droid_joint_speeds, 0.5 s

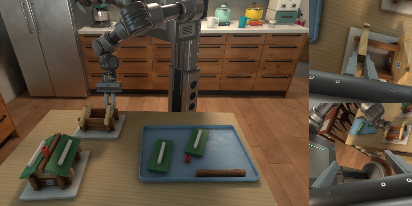R joints 92 52 -52 117 -69 43 -71, 419 -160 521, -15 79 -59, 92 -11 -38, 110. L joints 91 12 -123 93 -73 -18 42, 558 211 118, 25 30 -92, 77 -64 0, 16. Torso joints 835. Base. Camera 877 1036 639, -50 -70 -51, -81 58 -2

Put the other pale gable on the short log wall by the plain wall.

[0.00, 0.00, 0.00, 0.00, 0.00, 0.00, 0.00, 0.00, -0.05, -0.01, -0.01, -0.04, 0.03, -0.03, -0.02, 1.00, 0.000, 0.000, 0.000, 0.000]
